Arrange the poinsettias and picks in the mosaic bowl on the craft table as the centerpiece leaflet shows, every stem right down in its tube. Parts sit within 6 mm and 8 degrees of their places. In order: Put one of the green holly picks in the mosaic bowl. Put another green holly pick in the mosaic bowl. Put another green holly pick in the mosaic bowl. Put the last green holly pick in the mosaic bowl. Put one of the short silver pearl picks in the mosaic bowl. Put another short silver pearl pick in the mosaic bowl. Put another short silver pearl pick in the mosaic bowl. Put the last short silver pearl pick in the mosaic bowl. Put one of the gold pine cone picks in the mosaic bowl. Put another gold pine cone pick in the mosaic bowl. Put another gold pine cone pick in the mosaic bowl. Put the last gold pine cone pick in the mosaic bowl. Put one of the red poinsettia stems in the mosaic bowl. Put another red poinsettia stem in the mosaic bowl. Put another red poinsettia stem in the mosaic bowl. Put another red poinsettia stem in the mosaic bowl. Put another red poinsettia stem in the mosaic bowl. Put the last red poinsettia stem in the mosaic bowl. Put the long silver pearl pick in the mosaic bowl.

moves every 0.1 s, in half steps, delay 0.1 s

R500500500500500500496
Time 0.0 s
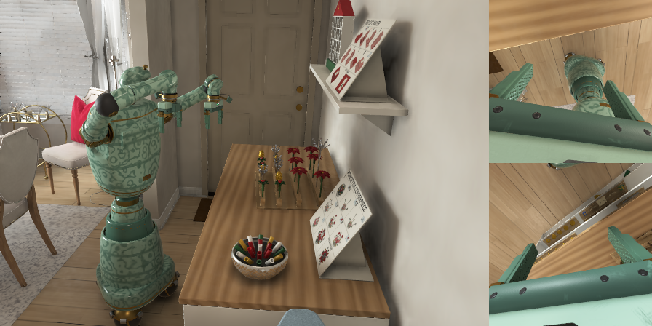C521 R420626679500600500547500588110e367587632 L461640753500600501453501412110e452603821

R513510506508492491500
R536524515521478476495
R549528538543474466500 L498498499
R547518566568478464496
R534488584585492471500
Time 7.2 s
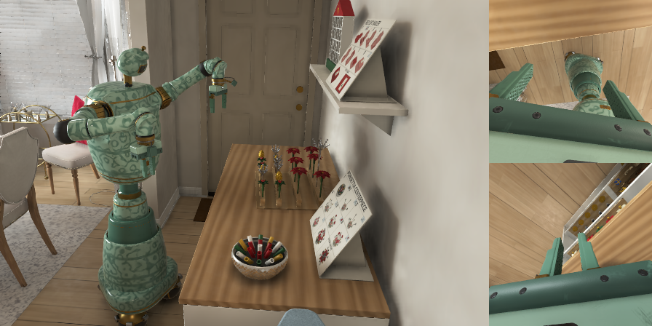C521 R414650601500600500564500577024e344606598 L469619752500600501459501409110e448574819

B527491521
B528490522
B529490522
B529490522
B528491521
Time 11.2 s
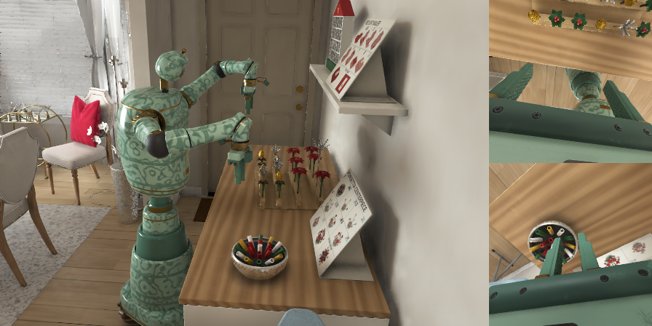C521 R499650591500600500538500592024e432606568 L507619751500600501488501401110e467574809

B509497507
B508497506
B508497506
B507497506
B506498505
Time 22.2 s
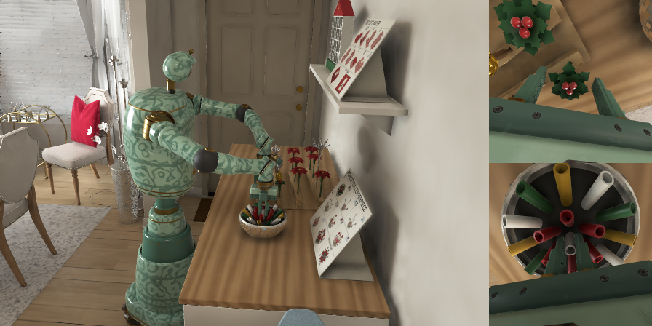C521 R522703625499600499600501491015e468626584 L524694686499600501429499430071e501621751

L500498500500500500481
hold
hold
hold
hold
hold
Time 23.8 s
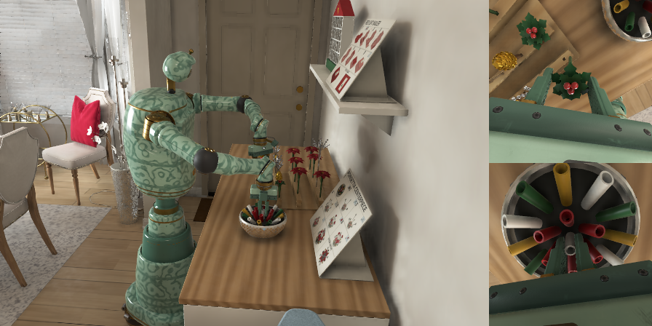C521 R522703625499600499600501491015e467626584 L521676682511598481417499445053e501614763

L455498467450534473500
L451486466447530475500
L453488458445526477500
L461498451450522480500
L478514451469514488500
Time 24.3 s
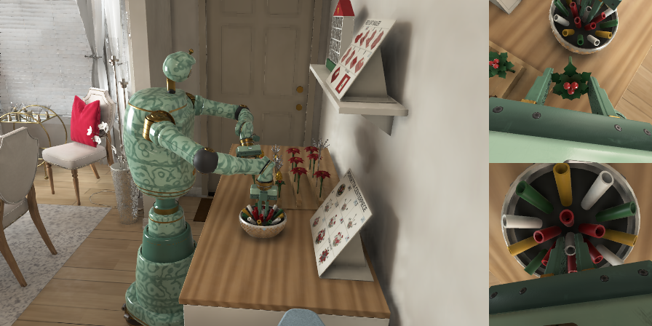C521 R522703625499600499600501491015e467626584 L510674672519575437405499469053e496632778

L496524461486506495500
L501520477
hold
hold
hold
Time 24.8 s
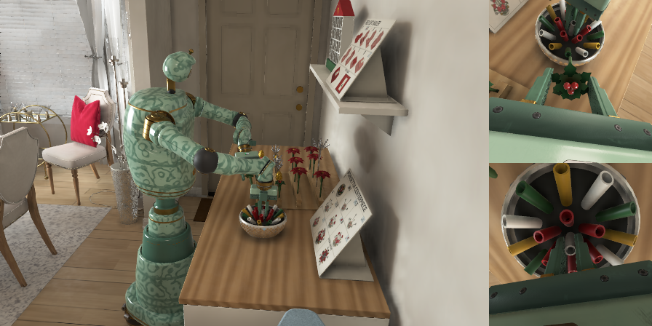C521 R522703625499600499600501491015e467626584 L509678667519571432404499472053e495638776

hold
hold
L501500498
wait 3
L501500498
L503502495503500499500
L505504493
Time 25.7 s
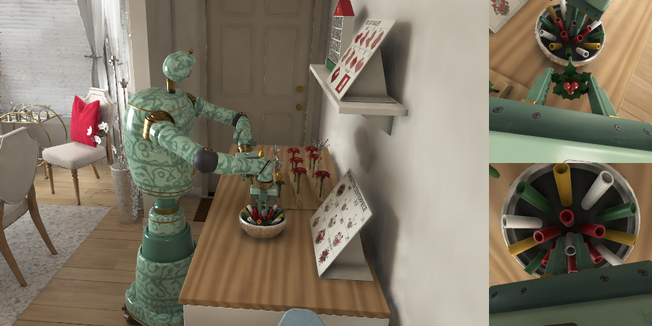C521 R522703625499600499600501491015e467626584 L510678666519571432404499472053e495637775

L506506492
L505506493502498501500
L503506492
L501508491
L501508491
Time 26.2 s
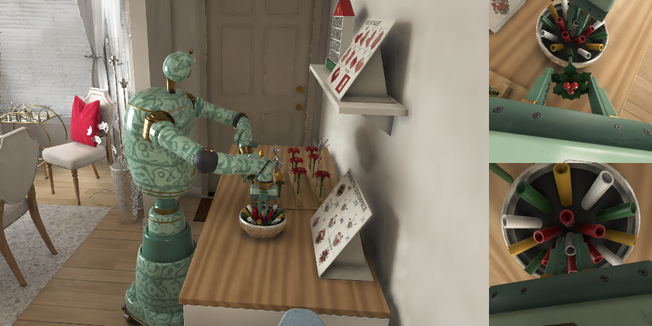C521 R522703625499600499600501491015e467626584 L511680664519572434404499471053e496638772

L500508493
L500508493
L501508491
L503506492
L502506494
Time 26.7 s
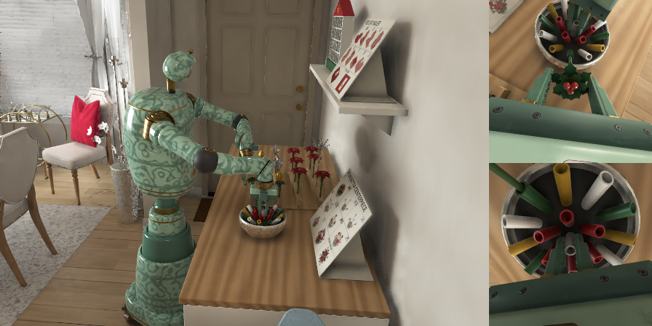C521 R522703625499600499600501491015e467626584 L512683662519572434404499471053e496639770

L500508493
L501508491
L501508491
L500506493
L502506494
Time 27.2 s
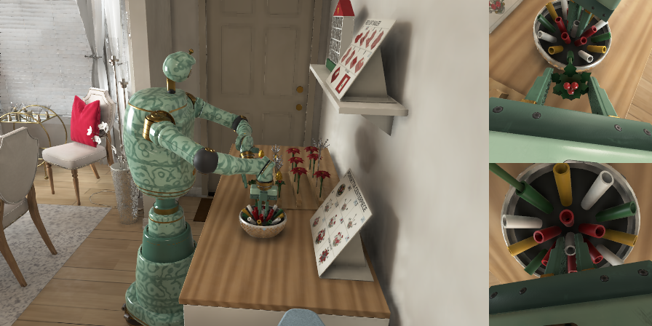C521 R522703625499600499600501491015e467626584 L512685660519572434404499471053e495641768

L503508492
L501508491
L501508491
L500508493
L500508493
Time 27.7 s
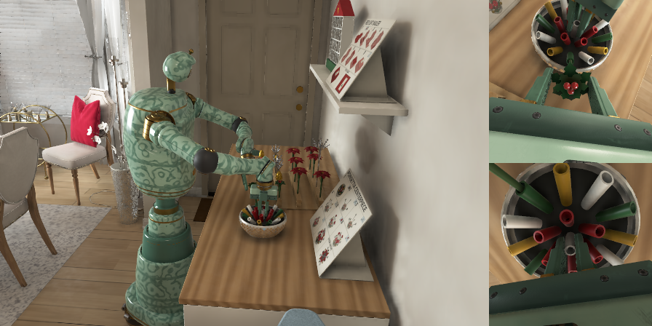C521 R522703625499600499600501491015e467626584 L513687658519572434404499471053e495642766

L500506493
L503506492
R500488500500500500500 L500500500
hold
hold
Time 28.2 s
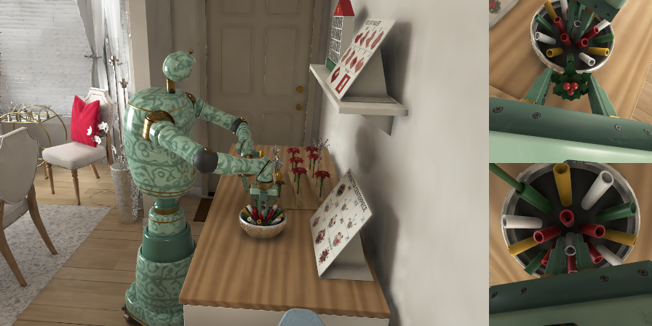C521 R522703625499600499600501492015e467626584 L513688657519572434404499471053e495643765

hold
hold
R499488502
L499498502500500500515
hold
hold
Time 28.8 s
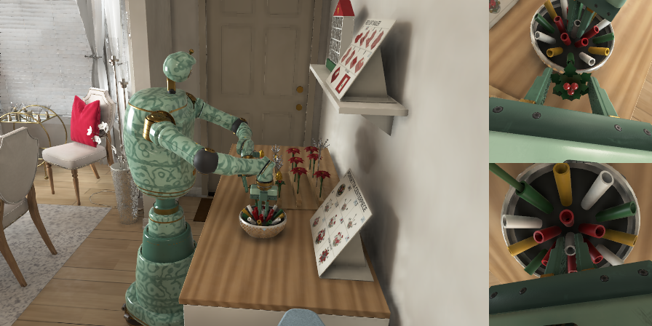C521 R522703625499600499600501491015e467626584 L513688657519572434404499471068e495643765

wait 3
L496496502
L493482514
L487464533
L484448552
R499488502500498500500 L480436564502500504500
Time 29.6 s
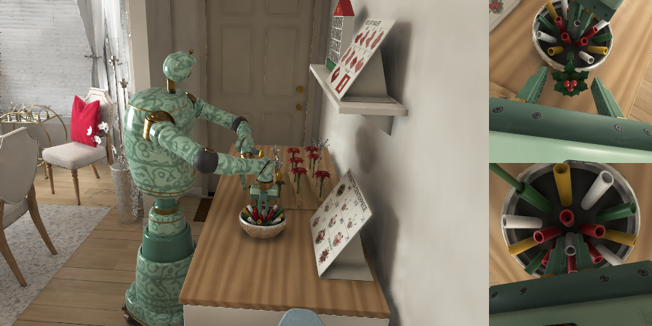C521 R522703625499600499600501491015e467626584 L512683661519572434404499471068e495639771

R499482502500490500500 L479432580508500510500
R497476501500480500500 L479436595515498517500
R497476501500464500500 L484446611520498521500
R499482502501448498500 L492458621525496520500
R498486503501434498500 L504468629526494518500
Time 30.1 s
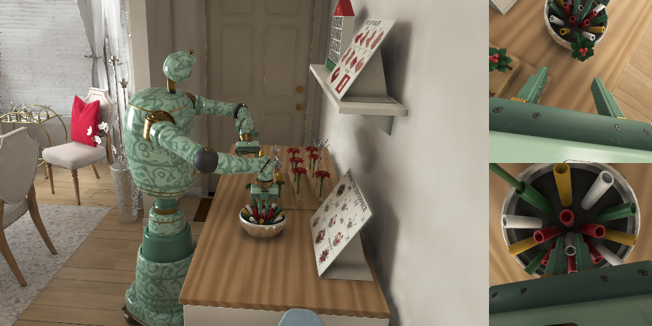C521 R522701625499600499599501513015e467626583 L508668686512581443406491468068e494622791

R497486501498428499500 L511480632527494516500
R497486501498424499500 L516490632529494515500
R499486502498422499500 L519496635531494512500
R497488501500422500500 L523500635530494509500
R497486501500424500500 L526504635530494509503
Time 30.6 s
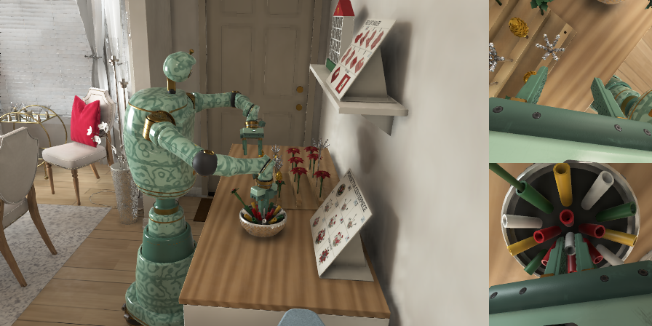C521 R522701625499600499567502574015e466628583 L513664720504594465409489460068e484612808

R497486501500430500500 L527506633530494506500
R497488501498434499500 L530508632530492506500
R497492501498448499500 L530512630531492504500
R499496502500466500500 L528512621529494503500
R499500502500484500500 L523510601523496501500
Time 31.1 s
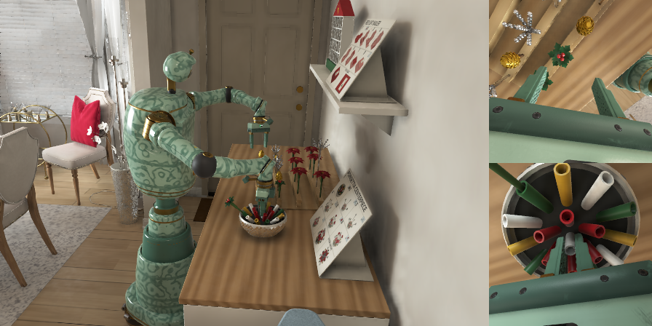C521 R522702625499600499515501599015e466630584 L521667753501599490412496453071e476609816

R497506501500494500500 L517508575516496501500
R497504501 L509504543512498501500
R496504499501500498500
L502500501
hold
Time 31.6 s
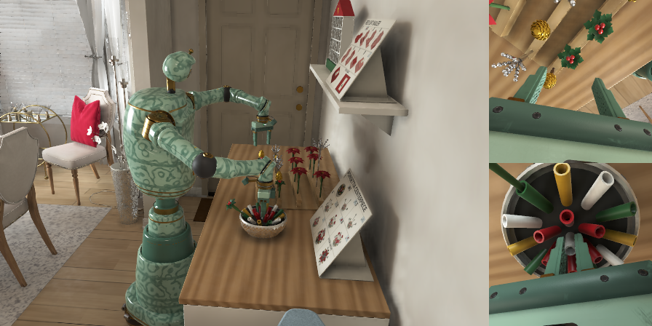C521 R523703625499600498510502600015e466631584 L525668766500600500413500451071e475609817

hold
L498516499500498500500
L501540496
L501560496
L501568498498500499500
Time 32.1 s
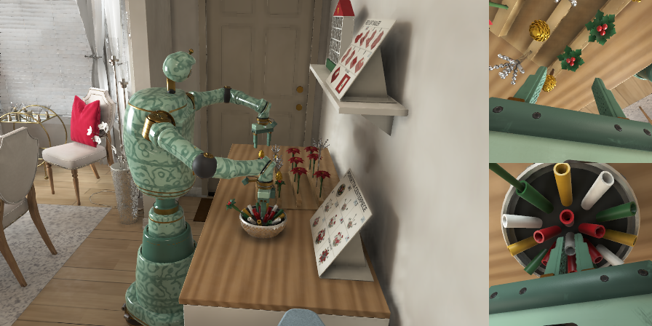C521 R523703625499600498510502600015e466631584 L525674765500600500413500450071e476612816

L499570502e502526497
L497570501
L498562499
L498552499
L499530502
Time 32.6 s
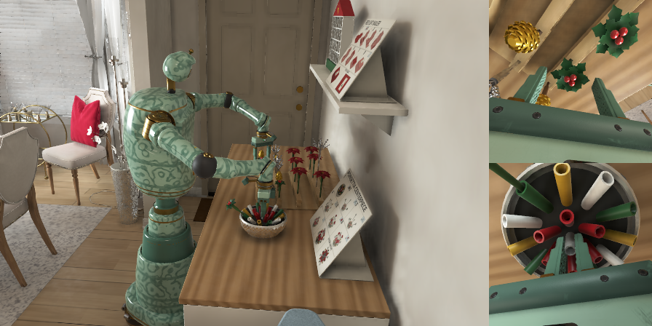C521 R523703625499600498510502600015e466631584 L525692765500600500413500450071e477619815

hold
L498500499
L498498499500500500481
hold
hold
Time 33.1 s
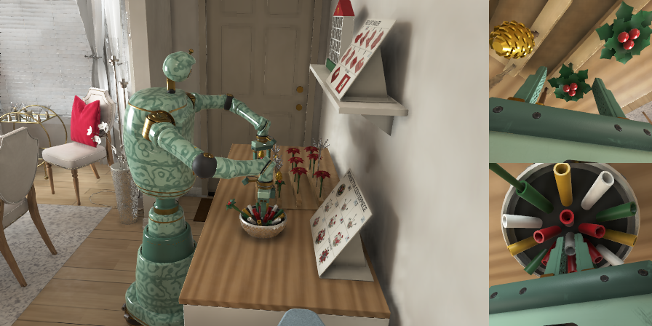C521 R523703625499600498510502600015e466631584 L525695765500600500413500450055e477620815

hold
hold
L498498499500500500497
L498498499500500500497
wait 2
L500480500
L500458500
L497446501
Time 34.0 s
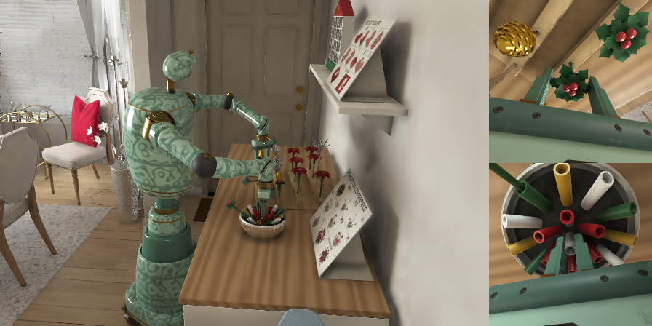C521 R523703625499600498510502600015e466631584 L525691765500600500413500450055e476618815

L497442501
L500432500
L499420497
L494402491498500499500
L486392478497502498500
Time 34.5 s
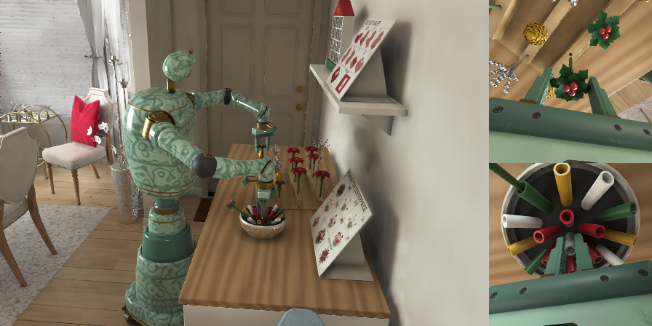C521 R523703625499600498510502600015e466631584 L525671765501600499413500451055e475610817

L472402452492504494500
L459424426487508491500
L448464406482510488500
L443498395480510484500e508498491
L445522389479510485500
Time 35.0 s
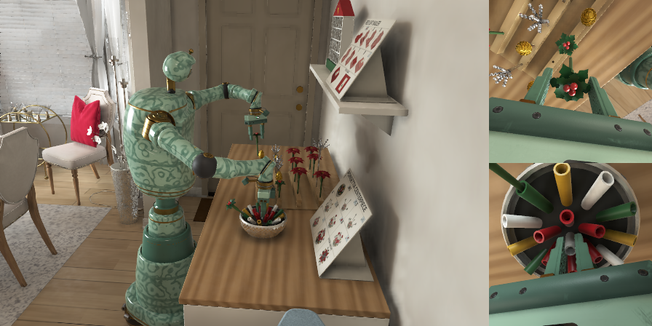C521 R523703625499600498510502600015e466631584 L514657746510599487410504456055e475605816

L448528384477512487500
L459532380475512487500
L470530378472510488500
L481526373471510490500
L492524371470510491500
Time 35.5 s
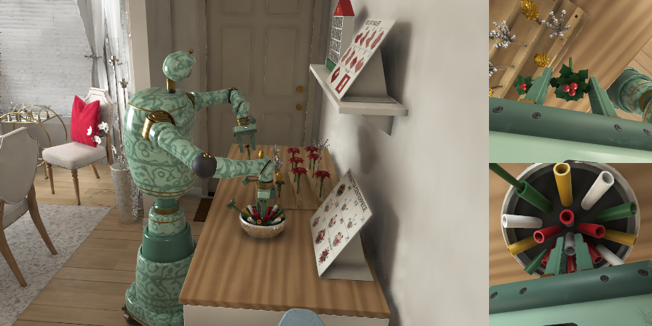C521 R523703625499600498510502599015e466631584 L505664715519592465407505463055e486612805

L505522370468508493500
L512520370467508495500
L514518371466508496500
L516520375469508496500
L518526389473506496500
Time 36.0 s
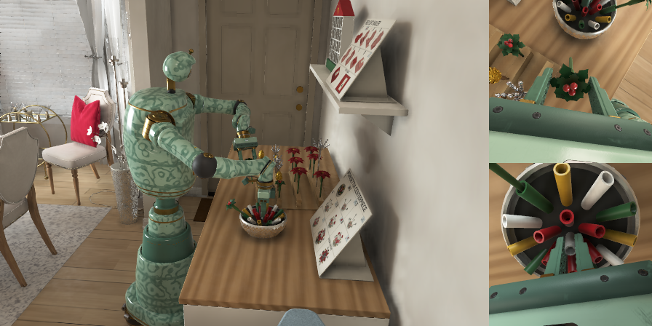C521 R523703625499600498510502599015e466631584 L508670682519579441405500469055e495627786

L515536404481504496500
L512538430488502496500
L509534455
L505520479
L500508493
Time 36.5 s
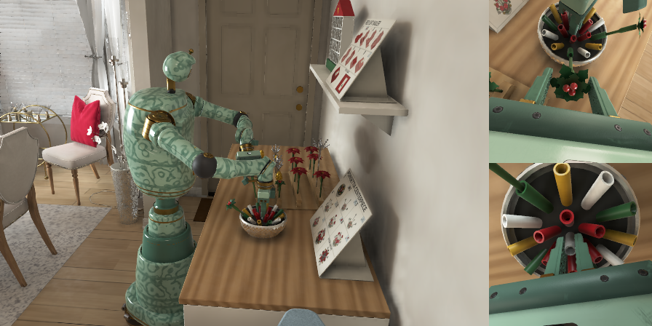C521 R523703625499600498510502599015e466631584 L512678666519573434404498471055e496637774

hold
L498500499
hold
L499504497498500499500
L501508496
L502508494
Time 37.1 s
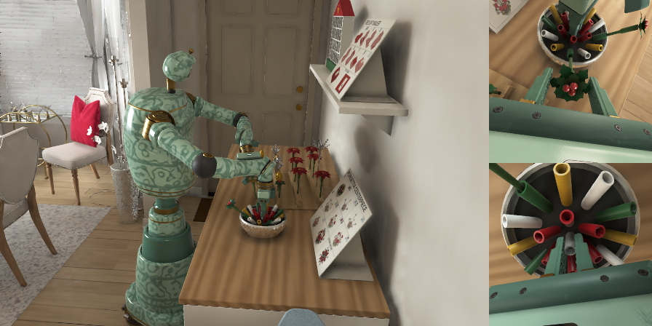C521 R523703625499600498510502599015e466631584 L512679665519572433404498471055e495638773

L500508493
L500508493499500502500
L500508493
L501506491
L501506491
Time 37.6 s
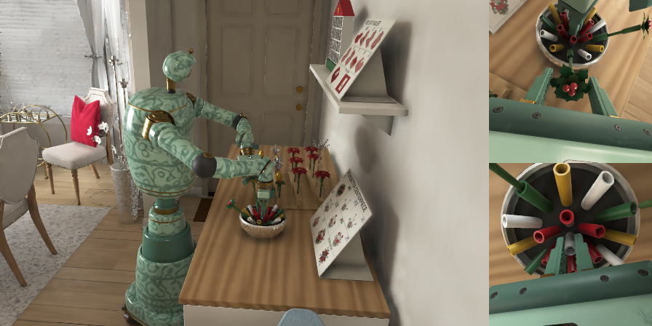C521 R523703625499600498510502599015e466631584 L512681663518572433404498471055e495639771

L500508493
L500508493
L502508494
L501508491
L500508490
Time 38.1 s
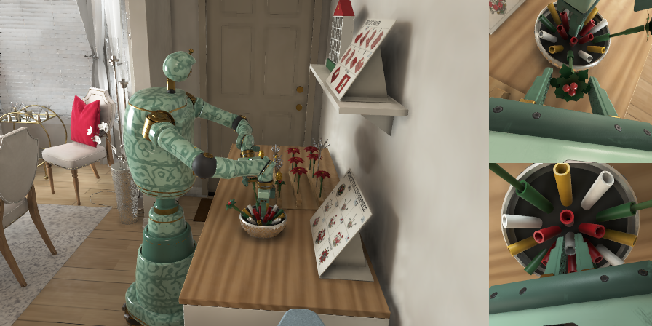C521 R523703625499600498510502599015e466631584 L513684661519572433404498471055e495641769

L498506492
L500506493
L500508493
L500508493500502500500
L500508493
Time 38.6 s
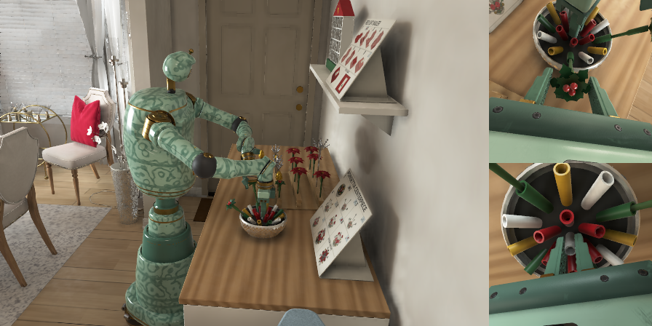C521 R523703625499600498510502599015e466631584 L513686659519572433404498471055e495642767

L500506490
L500506490
L498506492
L500508493
L500508493
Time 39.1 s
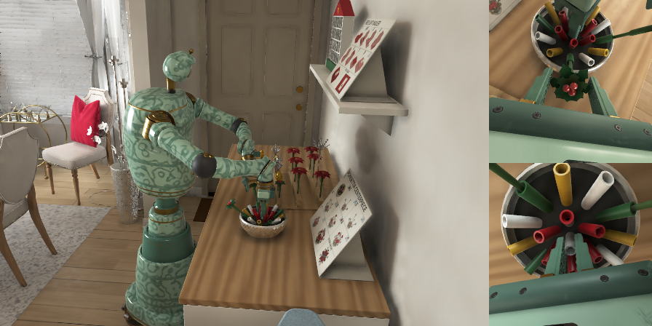C521 R523703625499600498510502599015e466631584 L514688657519572433404498471055e495643765

L500506493
R500488500500502500500 L498500499
hold
L498498499
hold
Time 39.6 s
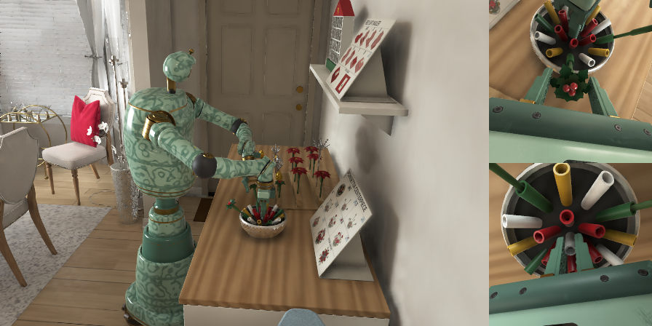C521 R523703625499600498510502599015e466631584 L514688657518572433404498471055e495643765

hold
hold
L497500501500500500513
hold
hold
R497488501
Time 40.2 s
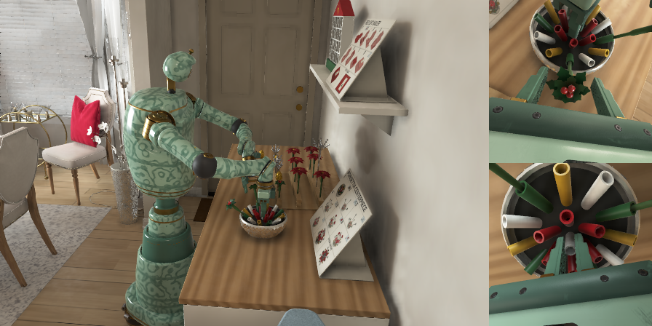C521 R523703625499600498511502599015e466631584 L514689656518572433404498471068e495643764

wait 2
L495492507
L492476522
L487458540
L487444561503498502500
R499486502500498500500 L493438578508496506500
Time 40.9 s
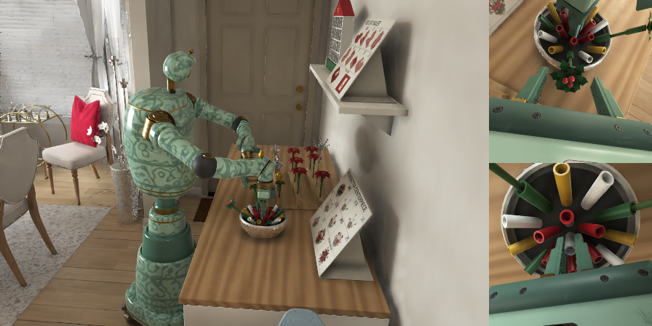C521 R523703625499600498511502599015e466631584 L513681664519573434404498471068e495639772

R499482502500488500500 L509442596518490510500
R499476502500474500500 L524450614527484516500
R499478502500454500500 L529460627531480522500
R497482501498438499500 L527468633535476524503
R496488502498430499500 L525476636536470525500
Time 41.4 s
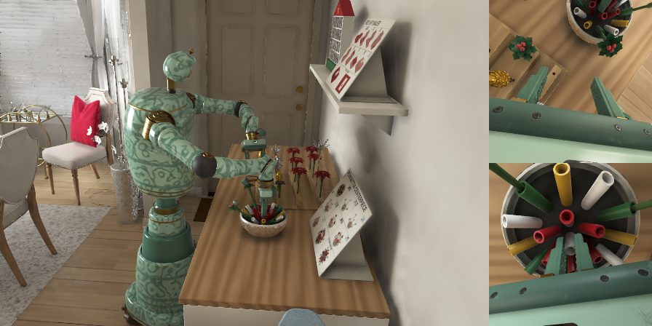C521 R523702625499600498478501597015e466631584 L518669694515588455411493456071e495620789

R497486501500426500500 L524482638535466524500
R497488501500424500500 L520490640535462524500
R499486502500424500500 L516496642535458524500
R497486501498424499500 L511502639531456522500
R497486501500424500500 L507506631531456519500
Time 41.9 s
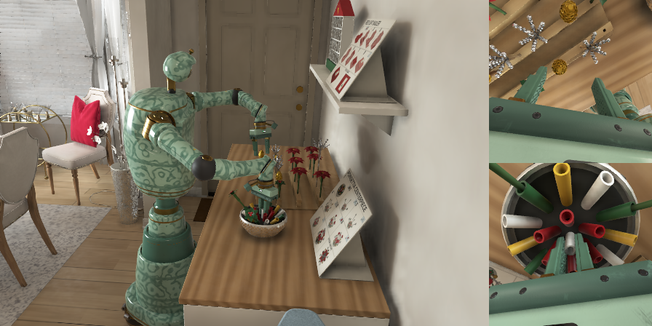C521 R523701625499600498419500559014e465633584 L524667729506599486433494426071e489608801

R497488501500428500500 L503508604524464514500
R498488503500436500500 L502506572518474510500
R499490502499454497500 L500504539
R497496501500472500500
R496504499500488500500
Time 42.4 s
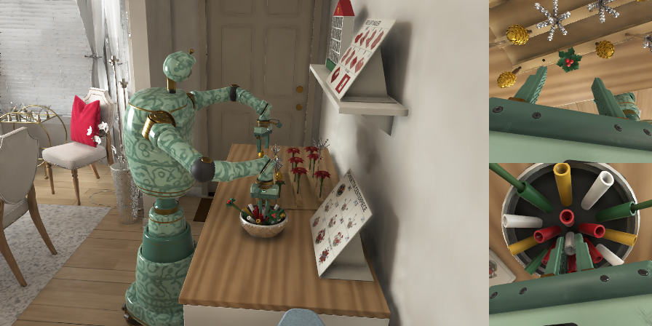C521 R523703625499600498401499512015e465635584 L525669745500600499449499414071e486605805

R497506501
R497506501
hold
hold
hold
